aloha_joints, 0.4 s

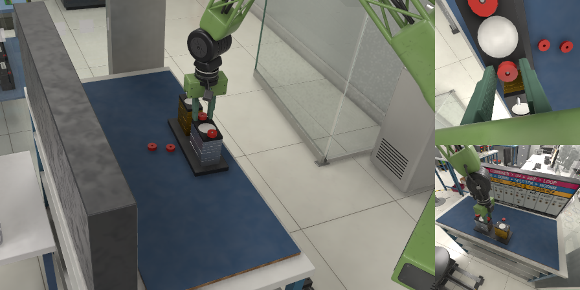R joints 1 47 110 1 23 -145, 817 -14 134, 0 1 -100, 59 80 1, 34. Torso joints 813. Base. Camera 181 993 973, 39 -68 -62, -83 -56 9
[0.020, 0.817, 1.924, 0.013, 0.399, -2.538, 0.33, 0.813, 0.000, 0.000, 0.000]

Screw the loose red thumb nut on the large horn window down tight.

[0.019, 0.817, 1.925, 0.003, 0.397, -2.957, 0.33, 0.813, 0.000, 0.000, 0.000]
